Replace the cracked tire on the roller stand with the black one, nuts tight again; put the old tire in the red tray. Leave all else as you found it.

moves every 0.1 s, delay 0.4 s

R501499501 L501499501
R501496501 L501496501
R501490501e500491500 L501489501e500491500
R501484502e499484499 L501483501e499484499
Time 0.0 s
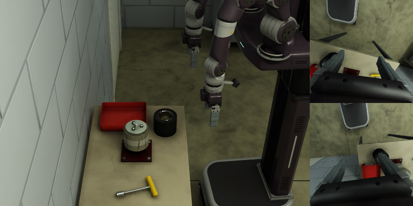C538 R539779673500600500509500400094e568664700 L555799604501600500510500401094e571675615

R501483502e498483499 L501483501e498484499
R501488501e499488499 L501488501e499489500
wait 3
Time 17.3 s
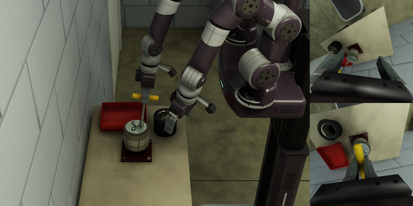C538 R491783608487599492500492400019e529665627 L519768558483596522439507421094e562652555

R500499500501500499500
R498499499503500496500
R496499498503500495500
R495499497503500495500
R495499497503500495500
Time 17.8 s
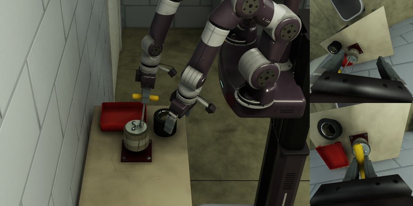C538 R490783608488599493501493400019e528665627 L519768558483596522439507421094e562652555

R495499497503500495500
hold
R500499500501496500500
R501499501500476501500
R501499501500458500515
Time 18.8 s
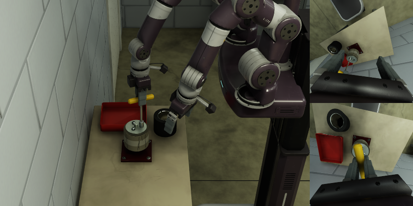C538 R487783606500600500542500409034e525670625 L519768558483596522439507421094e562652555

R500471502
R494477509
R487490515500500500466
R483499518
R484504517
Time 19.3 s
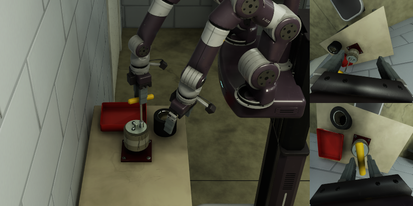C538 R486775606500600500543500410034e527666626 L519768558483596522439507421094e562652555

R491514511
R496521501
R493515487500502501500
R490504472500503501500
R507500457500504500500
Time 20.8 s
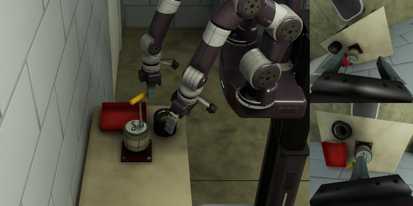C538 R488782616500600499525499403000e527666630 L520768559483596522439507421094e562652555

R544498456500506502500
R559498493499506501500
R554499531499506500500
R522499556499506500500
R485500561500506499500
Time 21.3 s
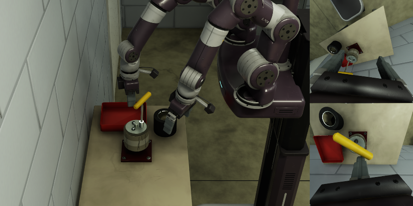C538 R488782594500600501514501401000e526673620 L519769558483596522439507421094e562652555

R454500537500506499500
R439499502500506500500
R456499465501506500500
R484499442501506500500
R524499447500506501500
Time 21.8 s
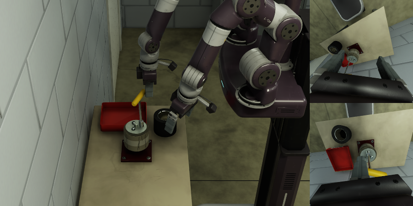C538 R488781616500600499504499400000e525667631 L520768559483596522439507421094e562652555

R554498470500506501500
R558498511500506501500
R543499546499506500500
R506500560499506499500
R469500553500506499500
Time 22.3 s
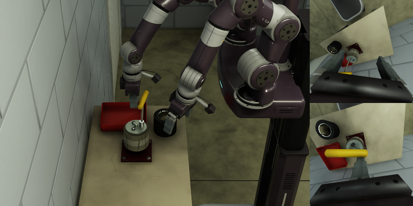C538 R488782595500600501492501400000e527672619 L519769558483596522439507421094e562652555

R446500520500506499500
R441500484501505500500
R468499454501506501500
R503498440501506501500
R539498456500506501500
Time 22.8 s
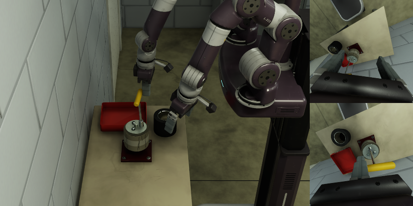C538 R485782616500600499481499402000e524668631 L519768559483596522439507421094e562652555

R560499487499506501500
R552499527499506500500
R528499557499506500500e504476526 Le500500500
R488499558500506499500
R456500544500506499500
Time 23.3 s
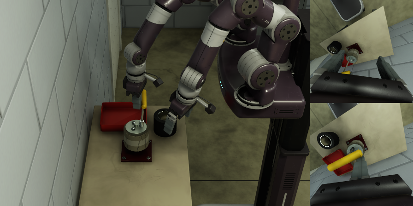C538 R491782595499600501470500405000e529670620 L519769558483596522439507421094e562652555

R452501515501504499500
R464499491501503500500
R480498488
R495498495
hold
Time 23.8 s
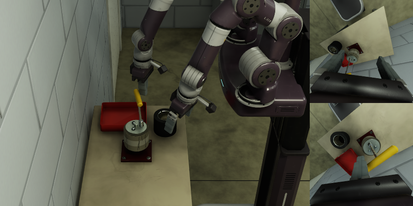C538 R484782617501600499460500408000e523668632 L519768559483596522439507421094e562652555

hold
R500500502
hold
R500500500
R500499500
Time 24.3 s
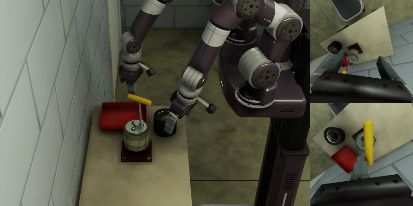C538 R479781614500600500459500409000e521671630 L520768558483596522439507421094e562652555

R501499501
hold
hold
hold
R506486504500503500500
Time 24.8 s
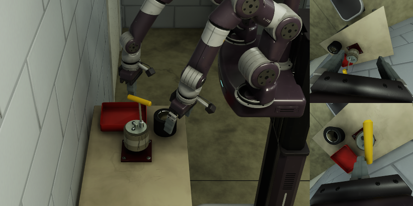C538 R479782614500600500459500409000e521671630 L519768558483596522439507421094e562652555

R512475504500506500540
R519481487500506500540
R523493469500506500539
R516499475
R505502491
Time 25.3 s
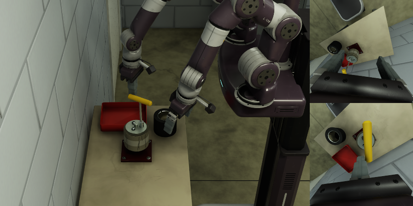C538 R482775614500600500454500411030e524666632 L519768558483596522439507421094e562652555

R500511500
R500519502
R501518502
R502513501500500500460
R502506500500500500460
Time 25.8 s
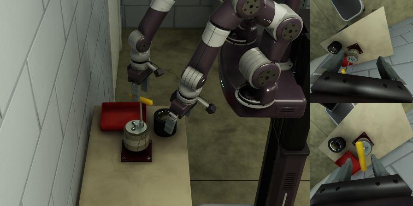C538 R487777606500600500450500413054e527666626 L519768558483596522439507421094e562652555

R501502500500500501466
hold
R501500501499497500500
R500500501499480500500
R501500501500462500500
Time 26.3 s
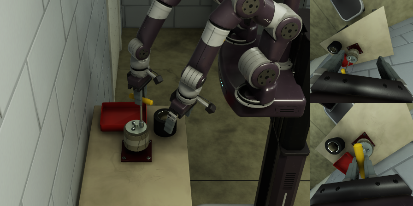C538 R487783606500600501450500413019e525670625 L520768558483596522439507421094e562652555

R501500500500455500500
R501500500500453501500
R501500501500452501500
R501500501500453500500
R500500501500453500500
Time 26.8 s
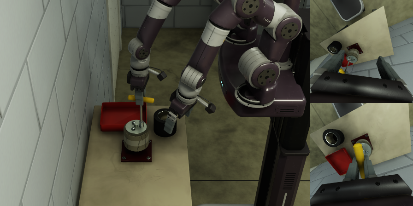C538 R487783606500600500495500400019e525670625 L519768558483596522439507421094e562652555

R500500501500454500500
R501500501500464501500
R501499501500477501500
R501496501500488501500
R501491501
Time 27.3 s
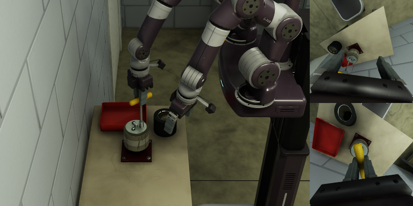C538 R487783606501600500574499433019e524670625 L519768558483596522439507421094e562652555

R501485501
R499482499501500500500
R491486488506501500500
R482492477511501500500
R482501478511501501500
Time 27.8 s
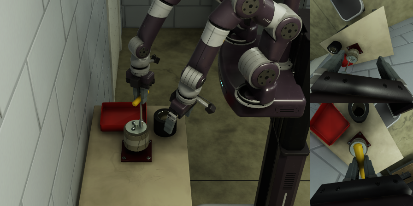C538 R487780606500600500587500451019e526668626 L519768558483596522439507421094e562652555

R487507483507501501500
R495508492503500501500
R500507500
hold
hold
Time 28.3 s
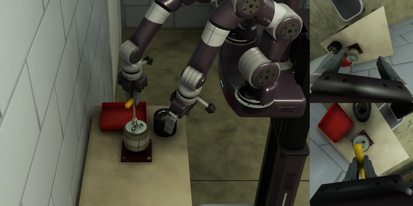C538 R479778597500599515586507450019e524676617 L519769558483596522439507421094e562652555

hold
hold
R501499500
hold
R502498501
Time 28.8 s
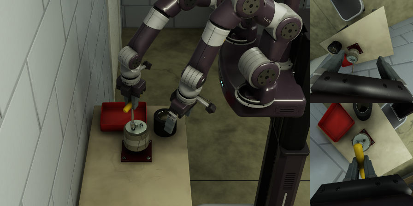C538 R479780596500599515586508450019e523678616 L519768558483596522439507421094e562652555

R503498501
hold
hold
hold
R501501501500499499500
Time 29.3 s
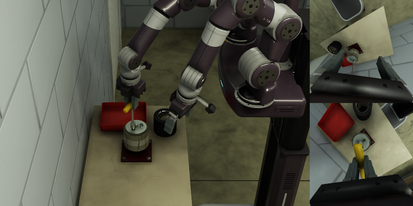C538 R479780596500599515586508450019e524678616 L519768558483596522439507421094e562652555

R501503500500498499500
R500502499500498500500
R501501498
R502501499
R502501500
R501501502
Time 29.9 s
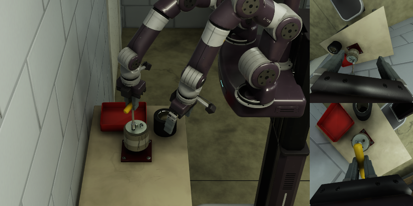C538 R479781596500599516588507452019e523679615 L519768558483596522439507421094e562652555

R500499504
R501498505500497500500
R501499506500496500500
R501499505501502501500
R501498504501508501500
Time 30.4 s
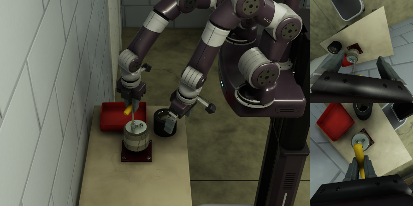C538 R479782596500599516588507452019e523679615 L519768558483596522439507421094e562652555

R501499504501501500500
R501499503501493499500
R502499502501498500500
R502500501501506501500
R502500500501504500500
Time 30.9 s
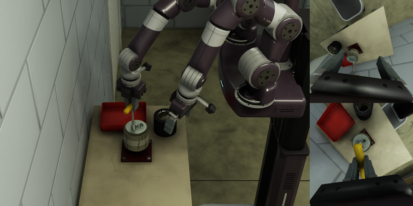C538 R479782597500599515586508450019e523679616 L519768558483596522439507421094e562652555

R502500500501499499500
R501500500500498499500
hold
hold
hold
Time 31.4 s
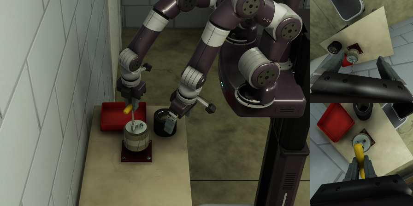C538 R479783597499599516587508451019e523679616 L519768558483596522439507421094e562652555

R502498503497500500500
R501498505494500500500
R501498507493500499500
R501499507493500499500
R501499508493500500500
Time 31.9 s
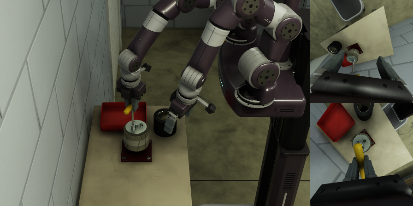C538 R479783598499599513588507452019e523679616 L519768558483596522439507421094e562652555

R501499508494500500500
hold
R501499502499496500500
R501499501500476500500
R501499501500458500515
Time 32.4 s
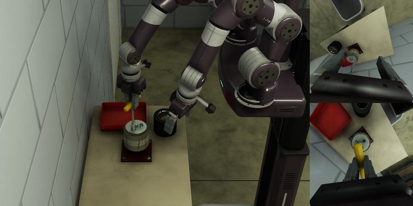C538 R479783601500600501588500452019e522675623 L519768558483596522439507421094e562652555

R501499501500469501500
R501499501500489501500
hold
R502497501
R502484501
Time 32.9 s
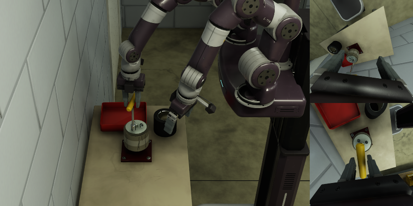C538 R479783601500600500600500493034e522675623 L519768558483596522439507421094e562652555

R500471500
R491476498
R482490496500500500466
R477499494
R478505494
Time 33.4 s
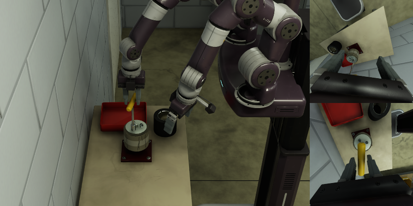C538 R478775601499600500600501493034e524671624 L519768558483596522439507421094e562652555

R486514496
R498521497
R510515487499501500500
R520504476499503500500
R541499484500505501500
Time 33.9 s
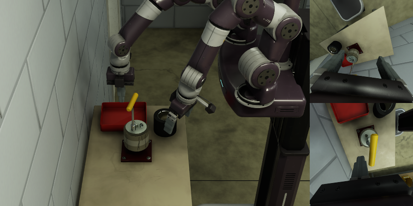C538 R468777598500600500600500493000e519679623 L519769558483596522439507421094e562652555

R558499502500506501500
R546499534500506500500
R519499559500506499500
R480499556500506499500
R449500534500506499500
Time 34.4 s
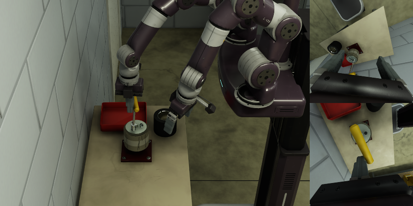C538 R487781593499600500599501486000e526673618 L519769558483596522439507421094e562652555

R442500495500506499500
R455499460501506500500
R492499443501506501500
R530499446500506501500
R554497478500506501500
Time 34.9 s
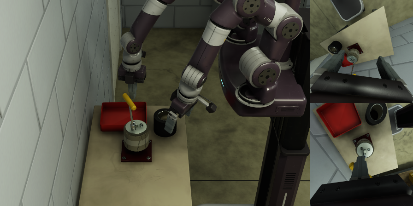C538 R473781610501600499597499476000e519675628 L519768559483596521439507421094e562652555

R560498516499506501500
R535499548499506500500
R500499563500506499500
R464500547500506499500
R441500517500506499500
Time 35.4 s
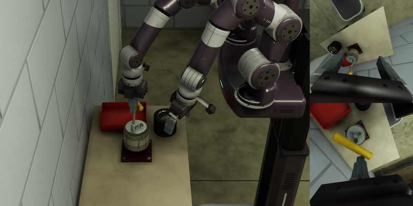C538 R487781593499600500594501465000e527672619 L520768558483596522439507421094e563652555

R447500478501505500500
R470499448501505501500
R510498443500506501500
R544498457500506501500
R558498495500506501500
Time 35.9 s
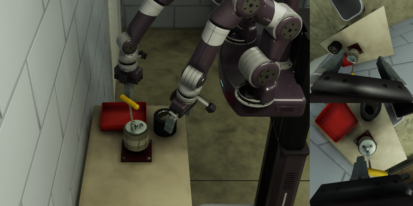C538 R469782604501600500589499454000e518677627 L519769559483596521439507421094e562652555

R553499532499506500500
R520499557499506499500e501476527 Le500500500
R483500561500506499500
R452501534500506499500
R439500499501506500500
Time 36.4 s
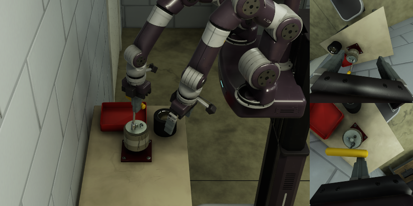C538 R489781596499600500583501445000e528671620 L520768558483596522439507421094e562652555

R457499464501506500500
R487498441500506501500
R526498448500506501500
R555498472500506501500
R557498513500506501500
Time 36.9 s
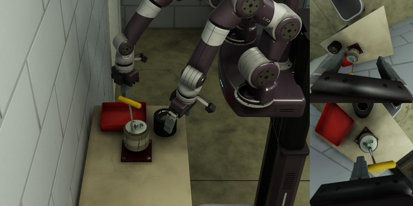C538 R469782605501600500576499435000e518679626 L519769559483596521439507421094e563652555

R541499547499506500500
R502500559499506499500
R466500552500506499500
R445500519501506499500
R442500484501505500500
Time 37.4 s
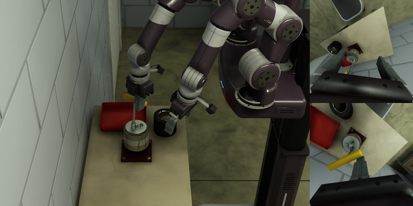C538 R490781599499600500568501427000e527669622 L520768558483596522439507421094e563652555

R464499465501504501500
R492499463500503501500
R503498477500502501500
R503498494
hold
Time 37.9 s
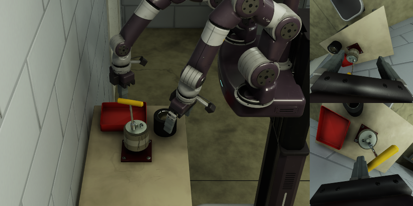C538 R468782604501600500560500420000e517680626 L519769558483596522439507421094e563652555

hold
hold
hold
hold
R501486506499502500500
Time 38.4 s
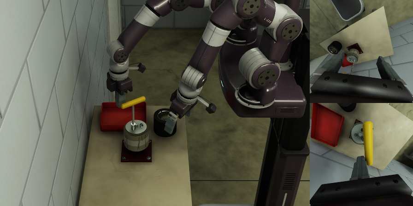C538 R468781598500600500559500419000e518682622 L519768558483596522439507421094e563652555

R503475512499505500540
R522482510500505500540
R539494505501505500540
R530498502500503500517
hold
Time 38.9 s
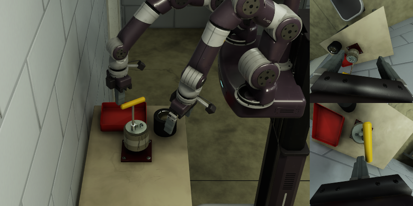C538 R468776600500600499556500417006e519677624 L519768558483596522439507421094e563652555

hold
R499502500
R500511501
R502519501
R502518501
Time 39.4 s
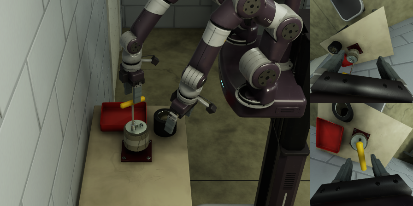C538 R479775601500600500552500415054e525670625 L520768558483596522439507421094e562652555

R501513500500500500460
R501507501500500500460
R501502501500500501460
R501499501500500501479
R501499501500497500500
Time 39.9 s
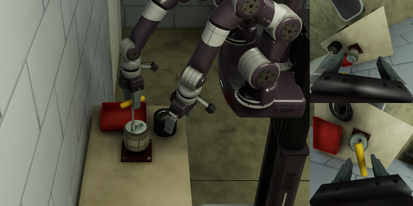C538 R479783601500600500552500415052e522675623 L519768558483596522439507421094e563652555

R501499501500480500500
R501499501500463500500
R501499501500456500500
R501499501500453500500
R501499501500453501500
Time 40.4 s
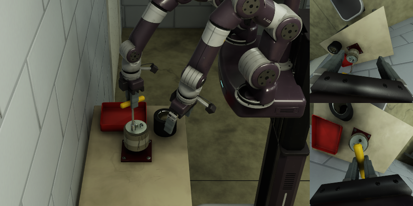C538 R479783601500600500569500428019e522675623 L519768558483596522439507421094e563652555

R501499501500454501500
R501499501500454500500
R501499501500456500500
R501499501500466500500
R501499500500478500500
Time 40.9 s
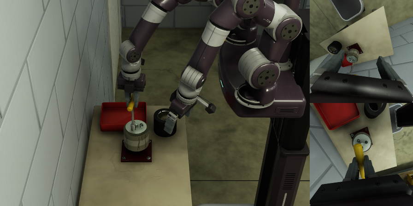C538 R479783601500600500600500499019e522675623 L519768558483596522439507421094e563652555

R501495500499489501500
R501490501499496501500
R501484501
R501483504499501500500
R501487519494502500500
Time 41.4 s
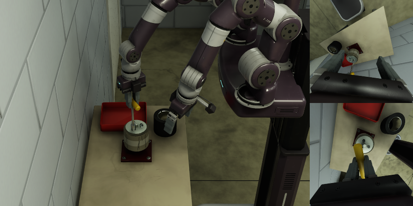C538 R479783601500600500586500551019e522675623 L519768558483596522439507421094e563652555

R501493535489502499500
R500500535490502500500
R501506526493501500500
R502508513
R501506503
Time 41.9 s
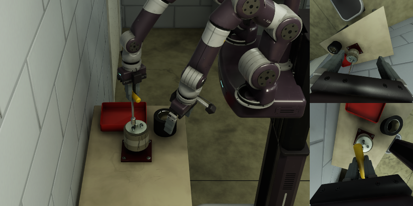C538 R479776609500600491586505550019e524668631 L519769558483596522439507421094e563652555

R501503499
hold
hold
R501499501499500500500
R501499501
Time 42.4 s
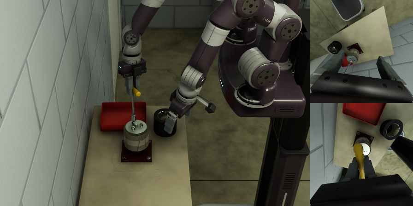C538 R479780615500599485587507549019e522669637 L519768558483596522439507421094e563652555

hold
hold
R502501500501501501500
R502503500
R502502501501501501500
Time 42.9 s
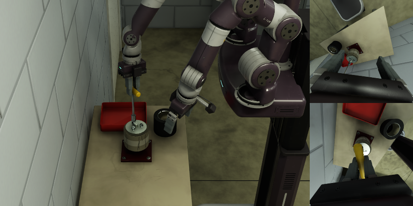C538 R479780616500599484587508549019e522669637 L519768558483596522439507421094e563652555

R502500503
R501500503
R501501502
R501501500
R501500498
